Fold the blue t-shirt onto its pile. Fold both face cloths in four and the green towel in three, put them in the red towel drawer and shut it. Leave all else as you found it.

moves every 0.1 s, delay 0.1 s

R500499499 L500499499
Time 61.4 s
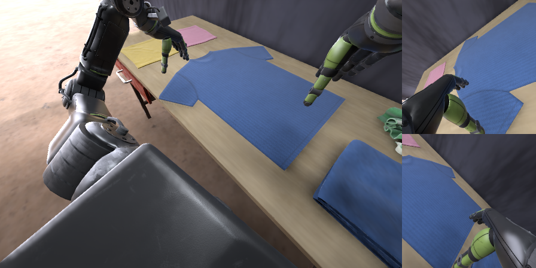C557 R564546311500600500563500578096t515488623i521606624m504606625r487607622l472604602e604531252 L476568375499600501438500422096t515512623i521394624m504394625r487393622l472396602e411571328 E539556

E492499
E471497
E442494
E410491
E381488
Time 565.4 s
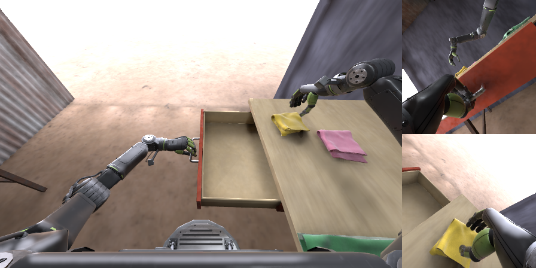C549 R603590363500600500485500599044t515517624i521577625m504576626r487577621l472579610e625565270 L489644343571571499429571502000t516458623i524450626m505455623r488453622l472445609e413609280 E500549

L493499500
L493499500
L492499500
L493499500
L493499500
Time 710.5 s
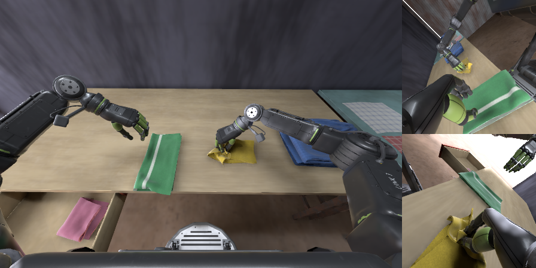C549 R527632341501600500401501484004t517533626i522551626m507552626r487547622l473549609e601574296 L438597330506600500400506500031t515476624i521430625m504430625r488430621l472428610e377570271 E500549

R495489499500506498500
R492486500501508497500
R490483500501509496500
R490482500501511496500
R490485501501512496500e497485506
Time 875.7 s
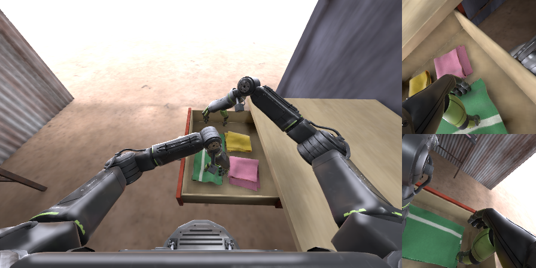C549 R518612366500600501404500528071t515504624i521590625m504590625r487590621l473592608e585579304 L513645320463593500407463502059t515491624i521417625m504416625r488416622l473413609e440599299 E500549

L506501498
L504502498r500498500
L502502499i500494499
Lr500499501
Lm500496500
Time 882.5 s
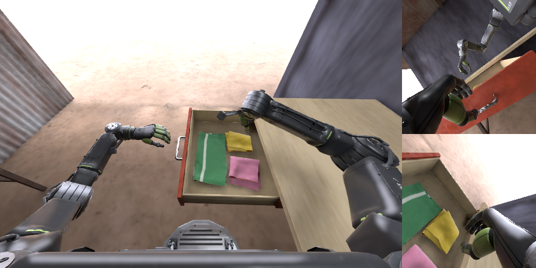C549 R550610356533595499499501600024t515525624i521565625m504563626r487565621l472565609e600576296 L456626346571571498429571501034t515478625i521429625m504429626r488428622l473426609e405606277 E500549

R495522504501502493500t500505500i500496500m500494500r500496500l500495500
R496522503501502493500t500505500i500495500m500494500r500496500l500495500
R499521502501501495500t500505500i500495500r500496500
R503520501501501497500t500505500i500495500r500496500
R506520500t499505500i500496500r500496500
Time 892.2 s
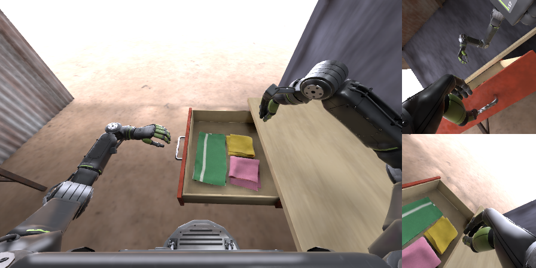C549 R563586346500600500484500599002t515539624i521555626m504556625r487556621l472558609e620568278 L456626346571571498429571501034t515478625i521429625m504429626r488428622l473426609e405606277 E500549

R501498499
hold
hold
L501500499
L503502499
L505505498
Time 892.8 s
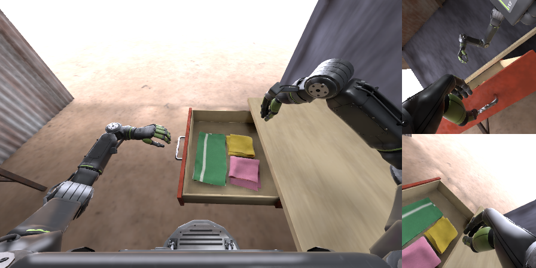C549 R563586346500600500484500599002t515539624i521555626m504556625r487556621l472558609e620568278 L456627346571571498429571501034t515478625i521429625m504429626r488428622l473426609e405606277 E500549

L506507498
L508509499
L510510499
L510510498
L510510498501500500500
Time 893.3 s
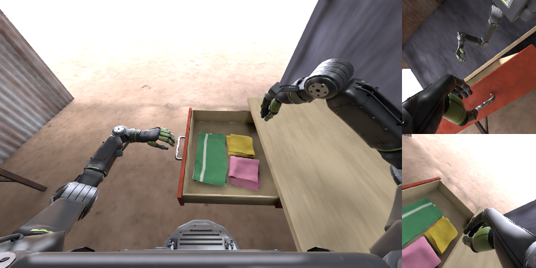C549 R563586346500600500484500599002t515539624i521555626m504556625r487556621l472558609e620568278 L461632346571571498429571501034t515478625i521429625m504429626r488428622l473426609e408609277 E500549

L510510499
L510510499
L510510499
L510510499
L510510499
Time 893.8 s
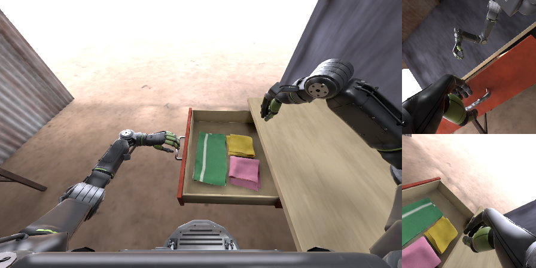C549 R563586346500600500484500599002t515539624i521555626m504556625r487556621l472558609e620568278 L467639346571570499430571501034t515478625i521429625m504429626r488428622l473426609e412611278 E500549

L510509498
L509508498
L507507499
L505505499
L504503499
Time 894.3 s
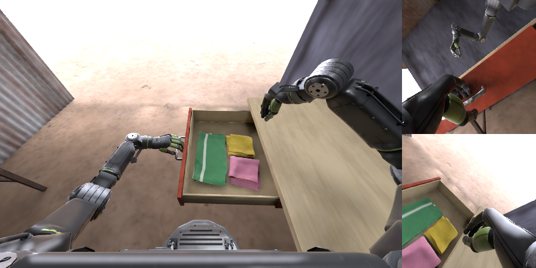C549 R563586346500600500484500599002t515539624i521555626m504556625r487556621l472558609e620568278 L471643346571570499430571501034t515478625i521429625m504429626r488428622l473426609e415612278 E500549

Lm500499500
hold
Lm500498500
Lm500498500
Lt500494500i500505500m500504500r500505500l500505500
hold
Lt500494500i500505500m500504500r500506500l500505500
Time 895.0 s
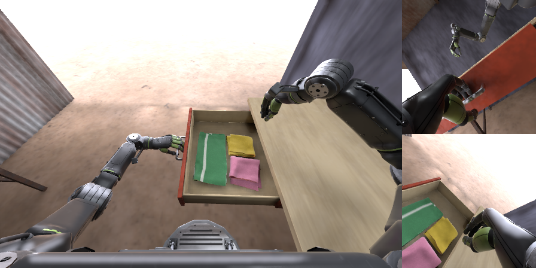C549 R563586346500600500484500599002t515539624i521555626m504556625r487556621l472558609e620568278 L471644346571570499430571501029t515475625i521431625m504431625r488431622l473429609e416612278 E500549

Lt500495500i500505500m500505500r500506500l500505500
Lt500495500i500505500m500505500r500506500l500505500
Lt500495500i500505500m500505500r500506500l500505500
Lt500495500i500505500m500505500r500506500l500505500
Lt500495500i500505500m500505500r500506500l500505500
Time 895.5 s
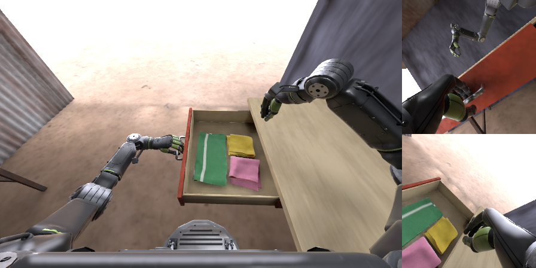C549 R563586346500600500484500599002t515539624i521555626m504556625r487556621l472558609e620568278 L472644346571571499429571501012t515467625i521440625m504440625r488441622l472437609e416612278 E500549

Lt500495500i500505500m500505500r500506500l500506500
Lt500495500i500505500m500505500r500506500l500506500
Lt500495500i500506500m500505500l500506500
Lt500495500i500505500m500505500l500502500
Lt500493497i500504498m500502499r500504499l501502499
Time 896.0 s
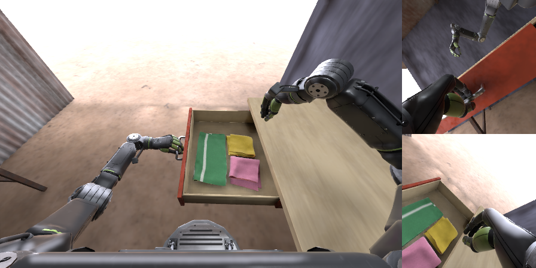C549 R563586346500600500484500599002t515539624i521555626m504556625r487556621l472558609e620568278 L471644346571571499429571501000t515460625i521447626m504447625r488448622l472444610e416612278 E500549

Lt501485494i500507497m500502498l501503499
Lt503478490i499510495m500504497
Lt503478490i499510495r500501500l501502499
Lt503479491l501503499
hold
Li499510496l501503499
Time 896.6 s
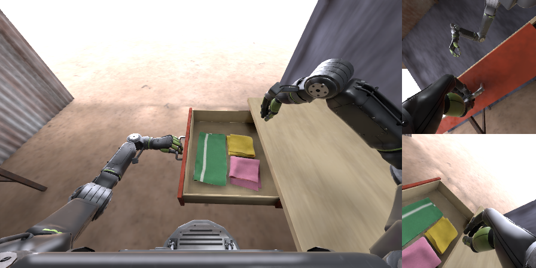C549 R563586346500600500484500599002t515539624i521555626m504556625r487556621l472558609e620568278 L472644346571570499430571502000t515457623i521449625m504450623r487452621l472443609e416612278 E500549

hold
hold
hold
Ll501502499
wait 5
L499496500
hold
hold
hold
L502496499l500502500
L506497499
L511497499
L516496499l501503499
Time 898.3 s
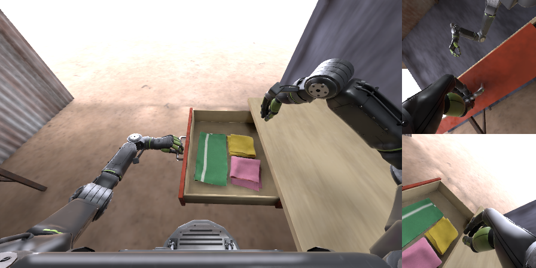C549 R563586346500600500484500599002t515539624i521555626m504556625r487556621l472558609e620568277 L474644346571570499430571501000t515457624i521449625m504450623r487452621l472443610e417613278 E500549

L519496499
L522497499
L523496499
L523496499
L522496499
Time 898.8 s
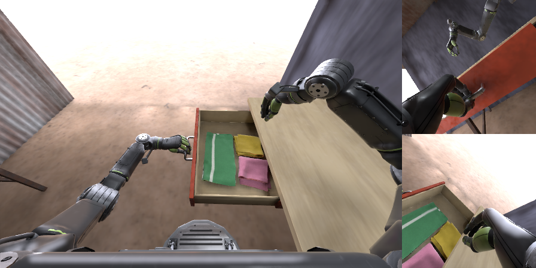C549 R563586346500600500484500599002t515539624i521555626m504556625r487556621l472558609e620568277 L486644345571570499430571501000t515457624i521449625m504451623r487452621l472444609e422615278 E500549

L522496499
L522496499
L523496499
L522496499
L522496499
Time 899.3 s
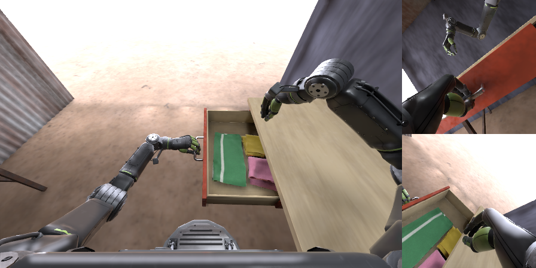C549 R563586346500600500484500599002t515539624i521555626m504556625r487556621l472558609e620568277 L498644345571570499430571501000t515458624i521449625m504451623r487452621l472444609e427616279 E500549

L522496499
L522496499
L521496499
L521496499
L522496499
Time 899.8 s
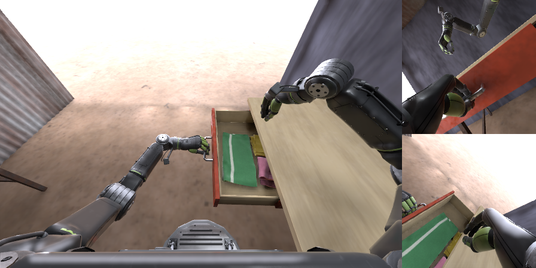C549 R563586346500600500484500599002t515539624i521555626m504556625r487556621l472558609e620568277 L508644345571570499430571501000t515458624i521449625m504451623r487452621l472444609e434617280 E500549

L522496499
L521496499
L521496499
L521496499
L521496499500500501500
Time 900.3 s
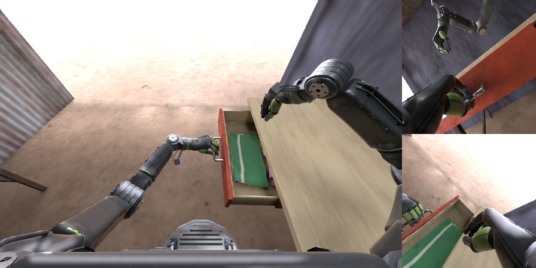C549 R563586346500600500484500599002t515539624i521555626m504556625r487556621l472558609e620568277 L520644345571570499430571501000t515458624i521449625m504451623r487452621l472444609e441617281 E500549

L521496499
L522496499
L521496499
L521495499
L521495499
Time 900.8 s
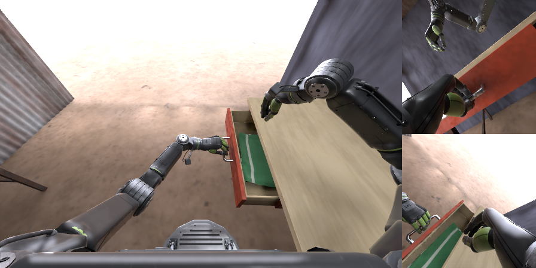C549 R563586346500600500484500599002t515539624i521555626m504556625r487556621l472558609e620568277 L533644344571571499429571501000t515458624i521449625m504451623r487452621l472444609e449616283 E500549

L521496499
L521496499
L521495499
L521495499
L521495498
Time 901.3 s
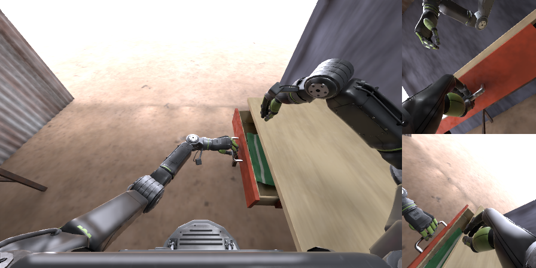C549 R562586346500600500484500599002t515539624i521555626m504556625r487556621l472558609e619568277 L543644344571571499429571501000t515458624i521450625m504451623r487452621l472444609e457613285 E500549

L518495498
L515495499
L511496499
L508496499
hold
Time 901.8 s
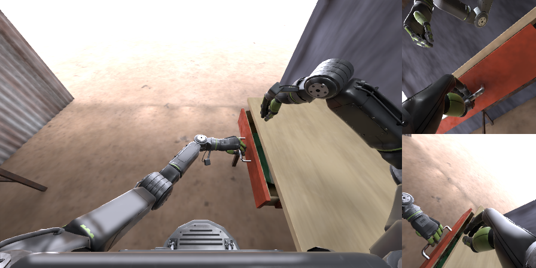C549 R562586346500600500484500599002t515539624i521555626m504556625r487556621l472558609e619568277 L551644344571571499429571501000t515458624i521450624m504451623r487452621l472444609e464610286 E500549

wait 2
L500496499
L501495499
L503495499
L503496499e499496505
L503496499e498495506
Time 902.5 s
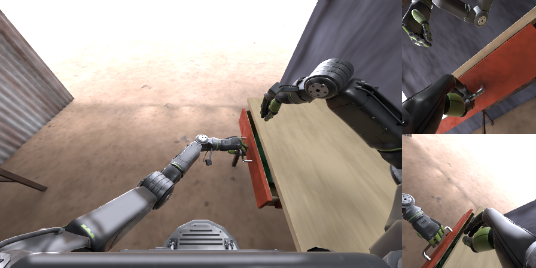C549 R562586346500600500484500599002t515539624i521555626m504556625r487556621l472558609e619568277 L552644344571571499429571501000t515458624i521450624m504451623r487452621l472444609e464609286 E500549

L502496499e499496504
L503495499e501497503
L503495499e501497503
L503496499e501496504
L502496499e501496504
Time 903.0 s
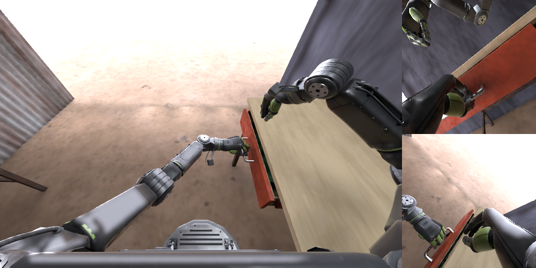C549 R562586346500600500484500599002t515539624i521555626m504556625r487556621l472558609e619568277 L554644344571571499429571501000t514458624i521450624m504451623r487452621l472444609e464608288 E500549

L502496499e501497503
L503495500e502497503
L503495499e502496504
L503496499e501496504
L502496500e502496504
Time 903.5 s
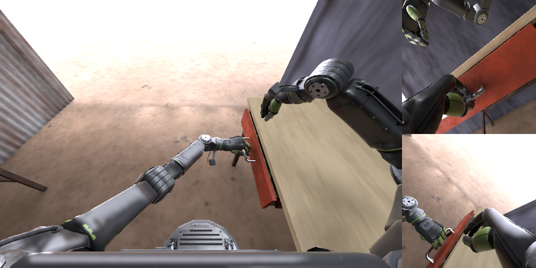C549 R562586346500600500484500599002t515539624i521555626m504556625r487556621l472558609e619568277 L556644344571571499429571501000t514458624i521450624m504451623r487452621l472444609e465606289 E500549

L502495499e501497503
L503495499e502496503
L503496500e503495503
L503496499e503495503
L502495499e502496503
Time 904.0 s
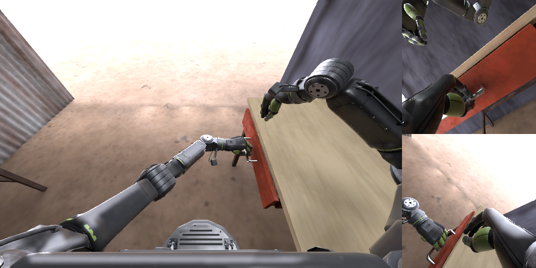C549 R562586346500600500484500599002t515539624i521555626m504556625r487556621l472558609e619568277 L558644344571570499430571501000t515458624i521450624m504451623r487452621l472444609e466604291 E500549

L502496500e503496503
L503496499e503496503
L503495499e503495503
L502495500e503495503
L502496500e503495503
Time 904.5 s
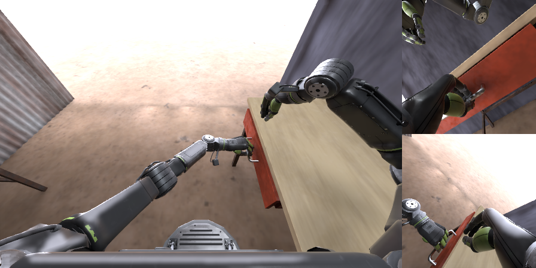C549 R562586346500600500484500599002t515539624i521555626m504556625r487556621l472558609e619568277 L560644344571571499429571501000t515458624i521450624m504451623r487452621l472444609e467603292 E500549

L503496499
L505495499l500501500
L506495499
L499498499
L499497499l500501500
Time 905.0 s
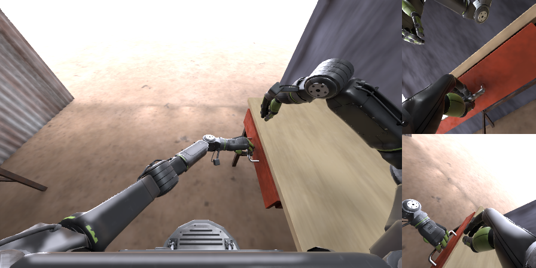C549 R563586346500600500484500599002t515539624i521555626m504556625r487556621l472558609e620568278 L560644344571570499430571501000t515459624i521450624m504451623r487452621l472444609e468602292 E500549

L500497499
hold
Ll500502499
hold
L500496499
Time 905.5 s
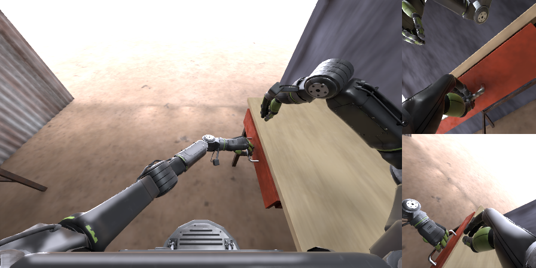C549 R562586346500600500484500599002t515539624i521555626m504556625r487556621l472558609e619568277 L560644344571571499430571501000t515459624i521450624m504451623r487452621l472445609e467603292 E500549

L501496499
hold
L502495499
Le501495504
L503496499
hold
L503495499
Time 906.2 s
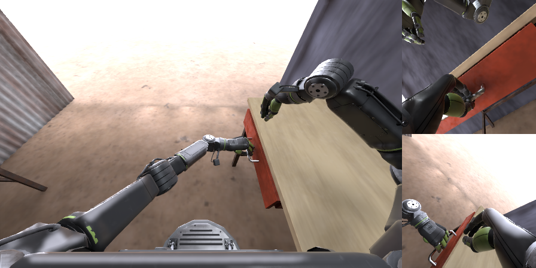C549 R563586346500600500484500599002t515539624i521555626m504556625r487556621l472558609e620568277 L560644344571570499430571501000t515459624i521450624m504451623r487452621l472445609e468602293 E500549

L504496499
Le503494504
L499498499e501499500
L499497499e500502498
hold
hold
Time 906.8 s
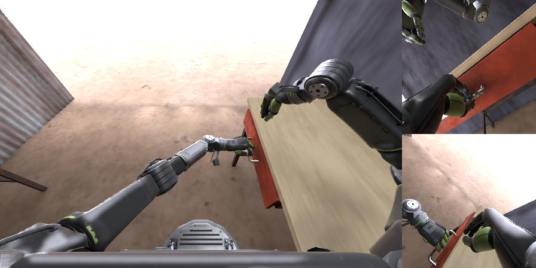C549 R563586346500600500484500599002t515539624i521555626m504556625r487556621l472558609e620568277 L560644344571570499430571501000t515459624i521450624m504451623r487452621l472445609e467602293 E500549

hold
hold
L499498499500500500500
hold
hold
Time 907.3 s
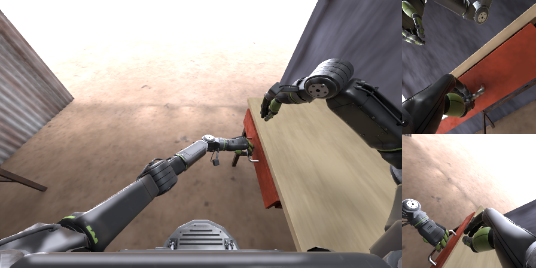C549 R562586346500600500484500599002t515539624i521555626m504556625r487556621l472558609e619568277 L560644344571570499430571501000t515459624i521450624m504451623r487452621l472445609e467602293 E500549

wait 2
Lt503482492i499505497m500499500r500498501l500499500
Lt501497497i500495500m500492501r499489501l500494501
Lt500513500i500487501m499484502r500484501l500489500
Lt500517501i501483502m500487502r500481501l500487500
Lt500516501i501486501m500488501r501489499l500490500
L497502499t500508500i500493500m501491501r500494499
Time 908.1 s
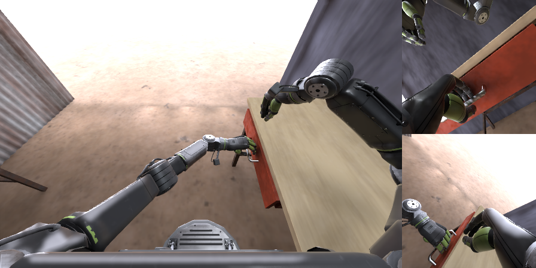C549 R562586346500600500484500599002t515539624i521555626m504556625r487556621l472558609e619568278 L560644344571570499430571501023t515474624i521434626m504437624r487432622l472431609e467602293 E500549

Lt500502500m500492501
Lt500499500m500493501r500499500
Lm500493501
Lm500493502
Lm500493502
Lm500492502
hold
L500497498m500492502
L499494499
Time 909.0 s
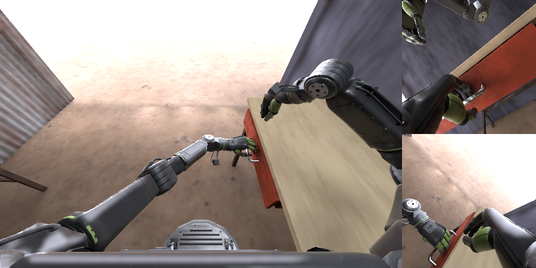C549 R562586346500600500484500599002t515539624i521555626m504556625r487556621l472558609e620568278 L560644344571570499430571501028t515476624i521431625m504432625r488430622l472429610e467602293 E500549

L497492499501500501500
L494492499e486500505
L492492499e485499506
L490491500m499500500e484499505
L489490500m500505499e484500504
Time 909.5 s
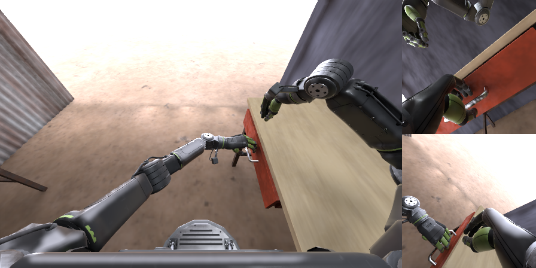C549 R562586346500600500484500599002t515539624i521555626m504556625r487556621l472558609e619568278 L557640344571571499429571501032t515476624i521431625m504425626r488430622l472429610e459603295 E500549

L489490500e485500503
L489490499m500504499
L490489499
L491490499
L491492500
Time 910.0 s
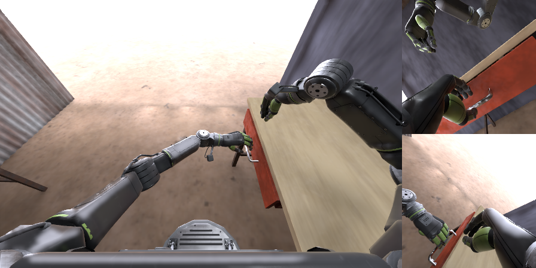C549 R562586346500600500484500599002t515539624i521555626m504556625r487556621l472558609e619568278 L552635344570571499429570501029t515476624i521431625m504431625r488430622l472429610e450603296 E500549

L493493500
L495494499
L497496499
hold
hold
